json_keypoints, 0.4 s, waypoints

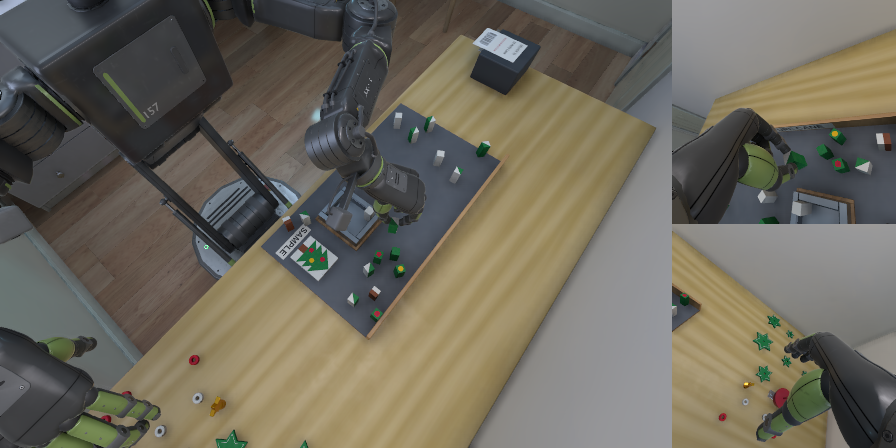R 479 -335 274, 0 0 -100, 100 0 0, 96, tips 15 -12 123, 21 106 124, 4 106 125, -13 107 122, -28 104 102. L 583 93 122, 0 1 -100, -85 -52 -1, 4, tips 15 -33 125, 16 -60 126, 6 -44 69, -9 -41 61, -21 -40 55. Base. Camera 673 -151 672, -28 28 -92, 77 64 -4
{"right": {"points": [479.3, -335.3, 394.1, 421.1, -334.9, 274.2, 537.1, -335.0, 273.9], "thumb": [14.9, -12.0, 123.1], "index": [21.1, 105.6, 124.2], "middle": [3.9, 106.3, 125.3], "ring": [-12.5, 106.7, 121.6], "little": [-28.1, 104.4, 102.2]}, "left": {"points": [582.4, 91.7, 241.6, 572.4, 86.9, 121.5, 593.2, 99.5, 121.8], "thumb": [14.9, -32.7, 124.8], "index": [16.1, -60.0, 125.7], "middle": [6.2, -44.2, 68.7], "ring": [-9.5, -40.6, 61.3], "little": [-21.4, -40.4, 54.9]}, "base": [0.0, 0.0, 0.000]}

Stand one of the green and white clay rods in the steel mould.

{"right": {"points": [479.2, -335.1, 393.9, 420.9, -335.0, 274.0, 536.9, -335.1, 273.8]}, "left": {"points": [521.0, 88.9, 235.3, 511.6, 89.7, 115.2, 531.6, 91.2, 115.3], "thumb": [15.9, -37.8, 123.2], "index": [16.7, -55.0, 124.3], "middle": [6.1, -44.0, 69.2], "ring": [-9.5, -40.7, 61.3], "little": [-21.2, -40.4, 54.7]}}
